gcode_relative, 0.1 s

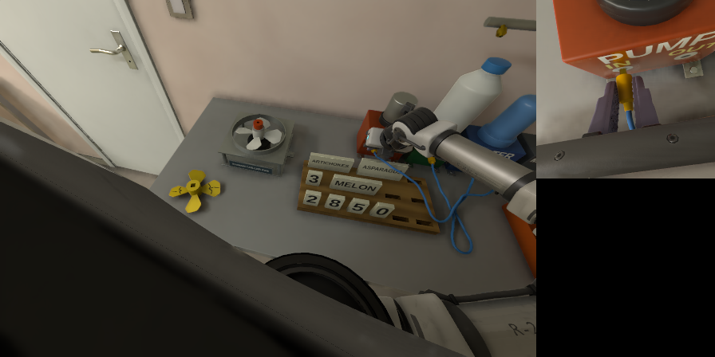R 809 -64 65, 53 13 -84, 22 -98 -1, 17. Base. Camera 233 32 557, 52 26 -81, 44 -90 0

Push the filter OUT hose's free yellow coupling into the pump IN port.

G91 G1 X-0.3 Y0.0 Z-1.5 A0.0 B-0.7 C0.0 S0.3
